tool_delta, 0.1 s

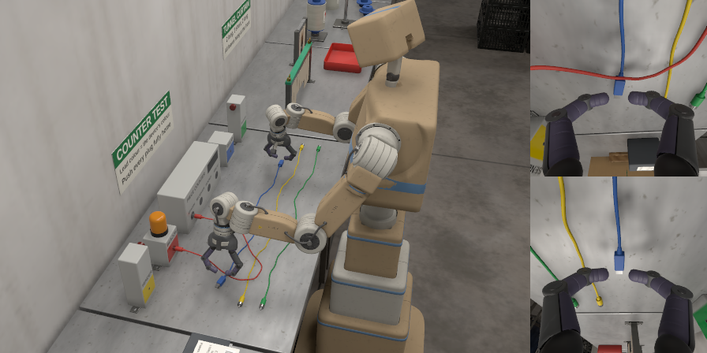R 51 1256 1838, 8 97 24, -94 0 33, 25, tips 0 -21 130, 0 21 130. L -148 1256 1208, -8 97 -25, 95 0 -31, 24, tips 0 21 130, 0 -20 131. Base. Camera 1289, -1 59 81, 100 1 0

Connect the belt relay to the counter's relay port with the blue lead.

R494495502501500506500t500500500i500500500 L500500500t500501500i500500500 B500500500
